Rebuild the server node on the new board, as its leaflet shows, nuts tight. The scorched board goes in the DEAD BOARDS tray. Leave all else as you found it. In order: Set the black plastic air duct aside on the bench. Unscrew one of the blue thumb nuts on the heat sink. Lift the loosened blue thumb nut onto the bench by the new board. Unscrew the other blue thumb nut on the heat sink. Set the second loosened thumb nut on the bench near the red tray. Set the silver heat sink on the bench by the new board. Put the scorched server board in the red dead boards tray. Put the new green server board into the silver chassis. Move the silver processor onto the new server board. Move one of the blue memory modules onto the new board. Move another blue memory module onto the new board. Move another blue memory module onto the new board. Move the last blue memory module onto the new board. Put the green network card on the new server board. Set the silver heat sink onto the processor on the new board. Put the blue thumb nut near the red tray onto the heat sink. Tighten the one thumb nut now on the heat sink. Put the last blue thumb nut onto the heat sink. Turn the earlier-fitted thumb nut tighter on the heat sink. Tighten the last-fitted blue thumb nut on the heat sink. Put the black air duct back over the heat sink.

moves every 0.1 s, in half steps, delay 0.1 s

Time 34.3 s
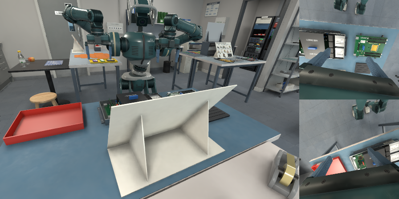C526 R427541466501600501596499529110e372482516 L526540467500600499596500529110e578500520

hold
B501499500
B503495502
B506491503
B509486505
B511481506
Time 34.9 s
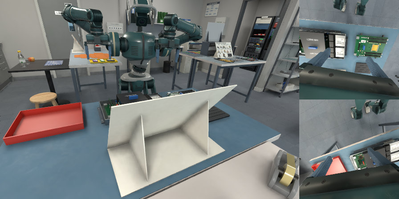C526 R426541464501600500596499530110e370482514 L525540465500600499596500529110e577500518

B514477507
B516474508
B518471510
B520468511
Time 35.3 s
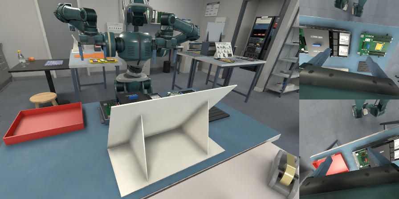C526 R421541455501600500595499531110e364482503 L520540458500600499595500531110e571500512

B522466511
B523464512
B523463512
B523463512
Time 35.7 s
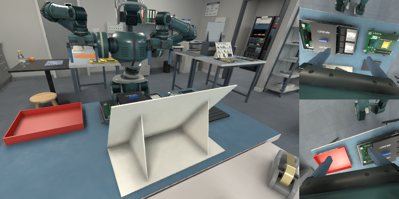C526 R414541440501600501594499535110e356482486 L513540446500600499594500534110e562500502

B523463512
B523463513
B522465512
B521467511
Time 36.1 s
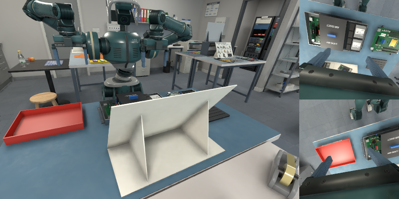C526 R407541423501600501592499538110e346482468 L505540433500600499593500538110e552500491

B520469510
B517472509
B515476508
B513480507
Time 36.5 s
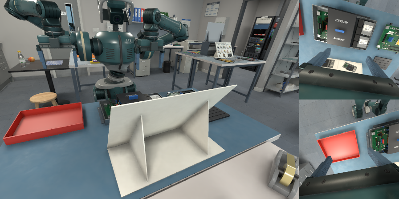C526 R401541408501600501591499541110e339482451 L499540422500600499591500541110e544500481

B510484506
B507488504
B504493502
hold
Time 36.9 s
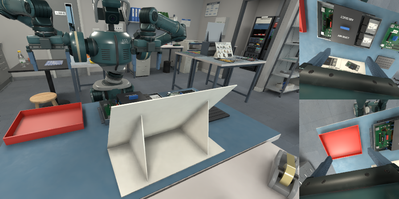C526 R398542401501600501590499543110e336482442 L496540416500600499591500542110e540500476

hold
hold
hold
hold
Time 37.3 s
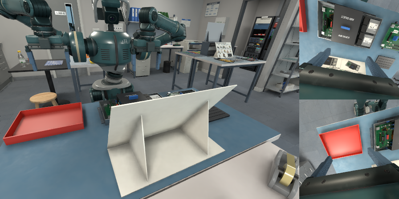C526 R398541400501600501590499543110e336482442 L496540416500600499591500542110e539500475

hold
hold
E504507
E511521
E516531
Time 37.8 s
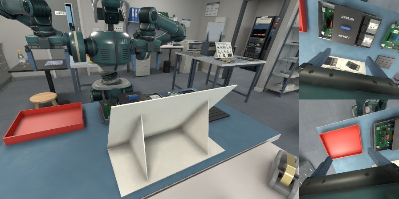C526 R398541400501600501590499543110e336482442 L496540415500600499591500542110e539500475

E514528
hold
hold
hold
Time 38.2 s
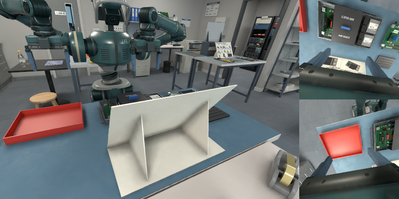C526 R398541400501600501590499543110e336482442 L496540415500600499591500542110e539500475

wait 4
R498500499
R496500500500504500500
R490500497499510497500
R482502496500516496500
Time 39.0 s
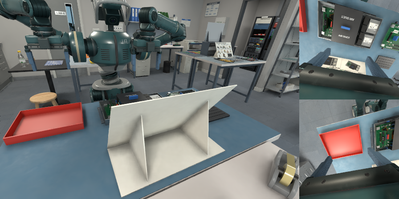C526 R398541400501600501591499542110e335482442 L496540415500600499591500542110e539500475

R476504495501522494500
R473504496501528494500
R470506497502532492500
R468510498503536490500e468530520
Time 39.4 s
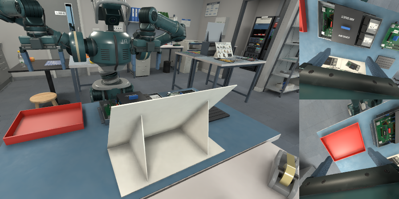C526 R393542399505600500596495527110e330487444 L496540415500600499591500542110e539500475

R467514499505538489500
R469518500508540488500
R473524500509542486500
R481530502511544486500e470558507
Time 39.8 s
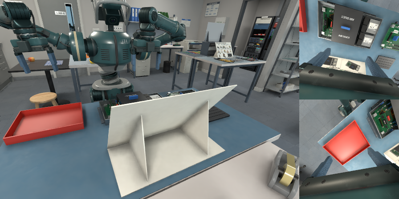C526 R386545399514599502599486498110e323495448 L496540416500600499591500542110e539500475

R492534503514544485500e473568500
R503536504516542486500e480568495
R513538506518540486500e485574490
R523540507521536488500e494572479
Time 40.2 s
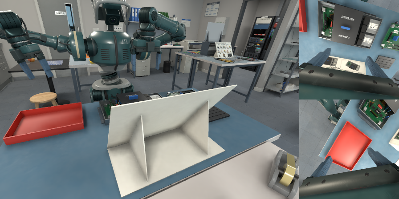C526 R385552400526596505591477465110e317509449 L496540415500600499591500542110e539500475

R537538507523532489500e501574470
R547536508522530491500e509568464
R559530511521526494500e518564458
R566526514521524499500e530558448
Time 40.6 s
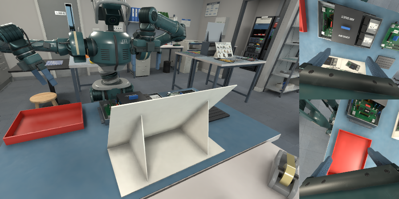C526 R392560401536592513577478440110e317524443 L496540415500600499591500542110e539500475

R573520515520520501500e535542446
R575516514518516504500e544530441
R574510518514514509500e551522440
R571506519509512513500e556508440
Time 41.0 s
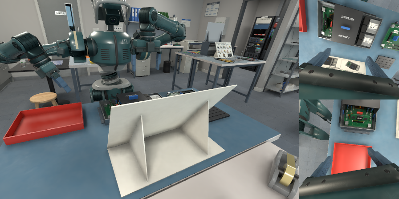C526 R407564404538590521567489427110e325534432 L496540415500600499591500542110e539500475

R567502522506512516500e553496446
R561500521503512517500e556488449
R553498519500512518500e556480454
R546498516495512520500e556472458
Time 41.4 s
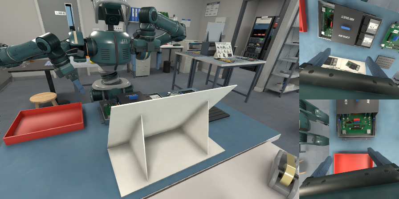C526 R422565409529593522561500421110e337534419 L496540415500600499591500542110e539500475

R540496515492512521500e553464464
R534496512490510520500e550462471 Le501496503
R526496510489510517500e544462477
R520496505488512516500e537464483
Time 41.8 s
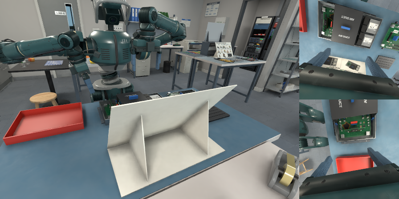C526 R431564412515598515554505416110e349527411 L496540416500600499591500542110e539500475

R516496503486510515500e538464485
R512496503488508512500e527468491
R508496502490508511500e523470493
R505496498491508509500e518476495
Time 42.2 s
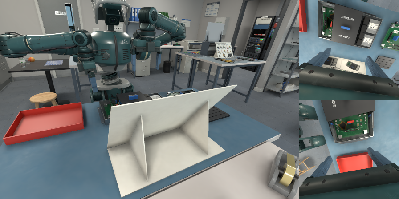C526 R434564413505600505547502412110e356520408 L496540415500600499591500542110e539500475

R504498497493506505500
hold
R500500500499500502500
hold
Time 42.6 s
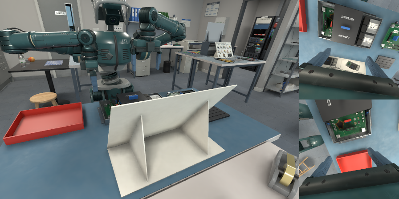C526 R435563412500600500543500410110e359516407 L496540415500600499591500542110e539500475

hold
R500500500500500500460 L509508504500500500460
R502500501500500500460 L521518512500500500460
R513502506500500500460 L537534520500504500460
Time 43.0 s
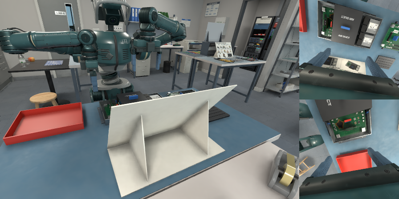C526 R435563412500600500543500410107e360516407 L496540416500600499591500542106e540500476

R524504510500500500460 L549546528500506500460
R542506514500500500460 L563556535500508500460
R559508520500500500460e562490486 L572564539502510501460
R578512527500500500460e580488486 L576568541502512501463
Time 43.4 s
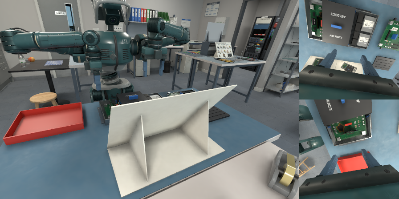C526 R440564414500600500543500410071e365516405 L507550421501600499592500539070e549506483

R592514531 L577570542500512500500
R597514534 L577570544500512500500
R596516536 L577570544500512500500
R593520534 L576568541500510500500
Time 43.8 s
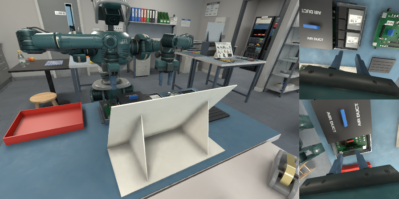C526 R459567421499600500543500410035e385515403 L524565430500600499595500530034e559515497

R587526531 L574566540500510500500
R571534523 L565558536500510500500
R551538518 L554548531
R527534509 L538534523501502498500
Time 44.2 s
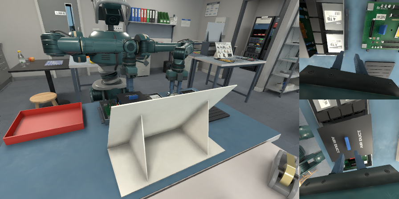C526 R477573427499600500543501410031e405517405 L539579438500600499597500523033e565522510

R510528503 L524522514501502498500
L513510506
R500504500
hold
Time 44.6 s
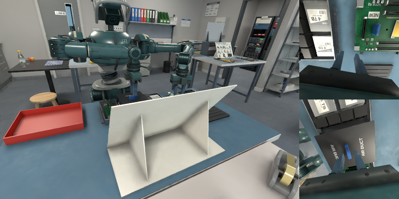C526 R481578428500600500543500410031e409520405 L546584442501600500598500521033e566525514

hold
R498506504500498500500
R499512506
R500518504
R499522502
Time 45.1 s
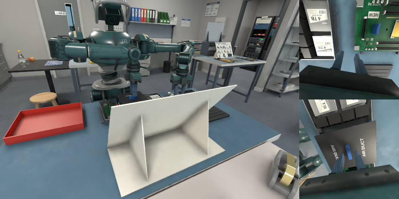C526 R481580429500600500544500410031e409521405 L546584442501600500598499521033e566525514

R500522500
R500518500
R500512500
R500510500
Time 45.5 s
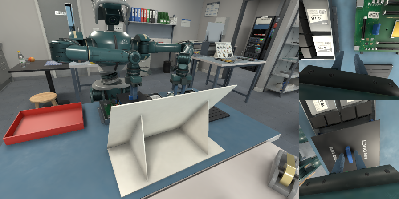C526 R481584429500600500544500410031e409523405 L546584442501600500598499521033e566525514

hold
hold
hold
R500500500500500500469
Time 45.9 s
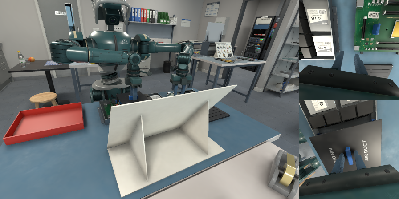C526 R481585429500600500544500410031e409524405 L546584442501600500598499521033e566525514

hold
hold
hold
hold
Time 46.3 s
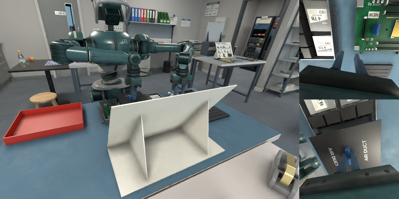C526 R481585429500600500544500410012e409524405 L546584442501600500598499521033e566525514

hold
R500492500
R500480500
R500460500
R500438500
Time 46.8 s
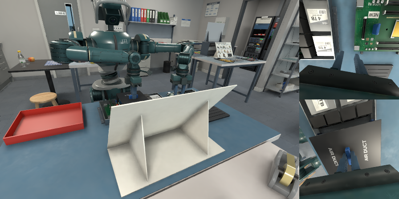C526 R481583429500600500544500410011e409523405 L546584441501600500598499521033e566525514

R496428494500502500500 L494500499
R491430487500504500500 L481498498500502500500
R477442473502512501500e472468498 L463494493500508500500
R465456458502520501500e454474493 L445492489500516500500e495488473
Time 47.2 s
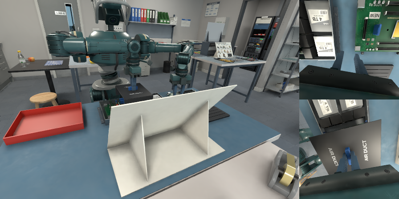C526 R480570428500600500542500409011e407516405 L544584441501600500598499521033e566524513

R454472444500528500500 L431490486500524500500
R445486435500534500500 L417488484500532500500
R442498432500536500500 L410488483500536500500
R441502429500538500500 L409486482499538502500
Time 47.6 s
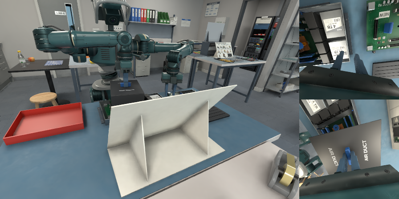C526 R472563419500600501527501404011e396513404 L532582439501600499600499507033e564522506

R443504430499538502500 L410486483499538502500
R443504430499538502500 L408488484502538501500e471484437
R443504430500538500500 L410490483502536501500
R442504432500538500500 L413494482500534500500
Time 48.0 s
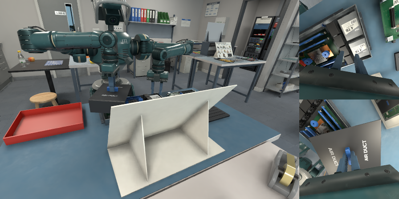C526 R458564402500600501495501400011e382514403 L509579435500600499597500475033e558520493

R442504432499538502500 L422504487499530502500
R442504432499536502500e457500506 L438516490499522502500
R443504430500538500500e461496508 L459524493500514500500
R443502430500538500500e465500508 L479528497
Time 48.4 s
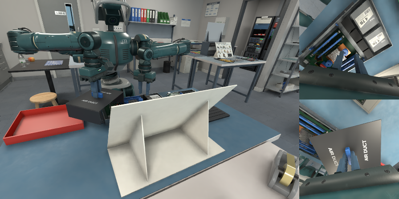C526 R445565387500600501467501406011e372515404 L493580433500600499589500455033e551520481

R441502429499538502500 L494522499
R442504432499536502500
R442504432500536500500 L500502500
R442504432500538500500
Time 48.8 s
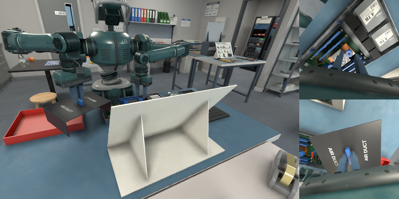C526 R434565373500600501445501417011e365516405 L490584432500600500588499452033e549522478

R443506430497538501500
R445508431497538501500
R444516433499536502500
R449528440500532500500
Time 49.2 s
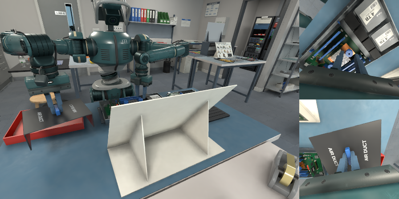C526 R420567356500600501421501439011e363518406 L490584432500600499588499452033e549522478

R459542451500526500500
R472556466499516502500
R485560481497508501500
R495554493
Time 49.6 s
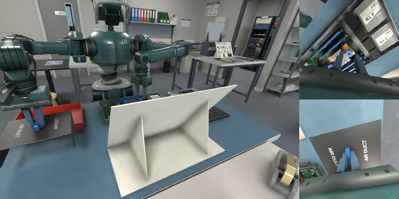C526 R411576346500600501411501455011e365522405 L490584432500600499588499452033e549522478

R498540499
R502524501
R502514501
R500510500
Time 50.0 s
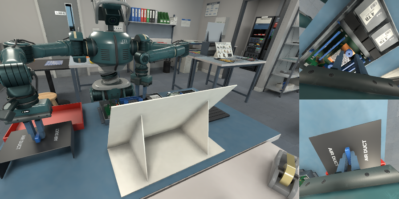C526 R410585345500600500410500456011e364526404 L490584432500600499588499453033e549522478

R499508502
hold
hold
L499504497
L499510497
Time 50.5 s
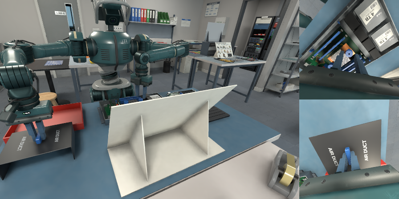C526 R411586345500600500410500456011e364526405 L490584432500600499588499453033e549522478

L499516497498500499500
L501520498
L500518500
L500512500
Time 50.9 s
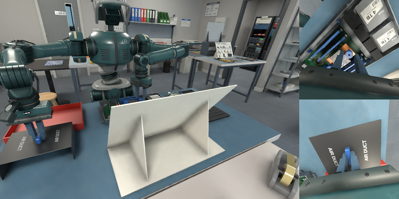C526 R411586345500600500410500456011e364526405 L490587432501600499588499452033e549524478

L500506500
hold
hold
R500500500500500500500
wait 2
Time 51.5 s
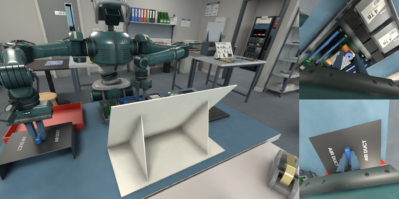C526 R411586345500600500410500456011e364526405 L490589432501600499588499453033e549525478

L500500500
R500500500500500500519 L500500500500500500486
hold
hold
hold
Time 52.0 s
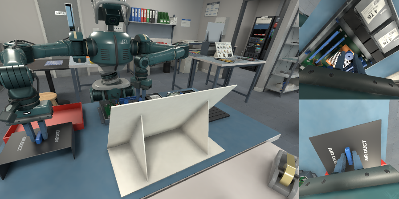C526 R411586345500600500410500456022e364526405 L490589432501600499588499453025e549525478

L500500500500498500500
R500492500 L500500500500464500493
R500480500502502501500 L500500500500418500504
R499464502 L500500500500392500500
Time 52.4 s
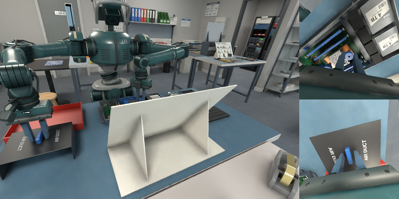C526 R411585345500600500410500456030e364526405 L490589432501600499595499470024e549525478

R503454504500502500500 L500500500500390500500
R505458512500508500500 L500500500499388502500
R508472520500516500500 L500500500499388502500e503496504
R511486528500524500500 L500500500500388500500
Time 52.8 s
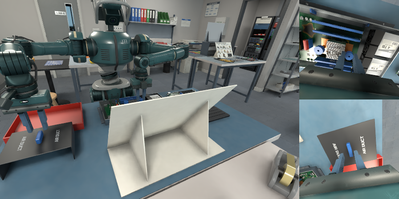C526 R411576346500600500408500460030e364523405 L490589432500600499587500550024e549525478

R515494534500532500500 L500500500500386500500
R516500536500536500500 L500500500500386500500
R516504536500538500500 L500500500500388500500
R516506536502538501500 L500500500500390500500
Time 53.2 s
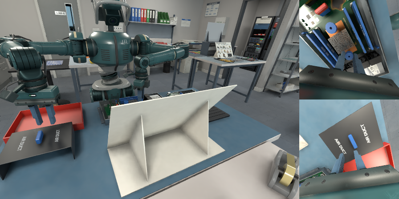C526 R414575354500600500401500483030e360522406 L490589432500600499520501598024e549525478

R516508536502538501500 L500500500500388500500
R515510538500538500500 L500500500500386500500e500494500
R515512538500538500500 L500500500500388500500
R517512539500538500500 L500500500500388500500
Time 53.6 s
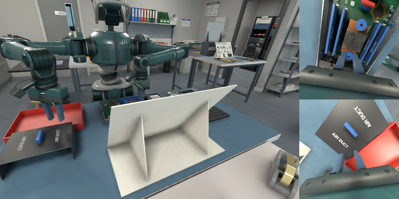C526 R417577361500600500400500508030e357522407 L490589432500600499450501586024e549525478

R516512536500538500500 L500500500500386500500
R516510536501538498500 L500500500500388500500
R516510536503538499500 L500500500500388500500
R516512536502538501500 L500500500500386500500e500496500
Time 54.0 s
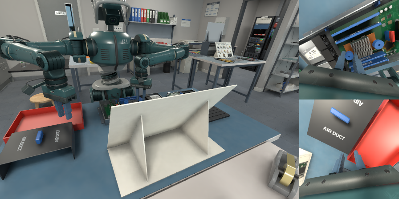C526 R421580370500600500408500540030e355523408 L490589432500600499400500510024e549525478

R516512536500536500500 L500500500500388500500
R517512539500538500500 L500500500500388500500
R516510536500538500500e503496499 L500500500500388500500
R515510534500534500500 L500500500500388500500
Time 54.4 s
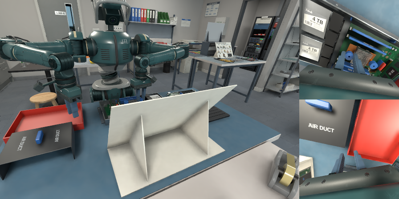C526 R424582378500600501423500564030e355523408 L490589432500600499426499433024e549525478

R513510533500528500500 L500500500500388500500
R512510530500518500500 L500500500500386500500e498494499
R512508526500510500500 L500500500500390500500
R507504517 L500500500500426500500
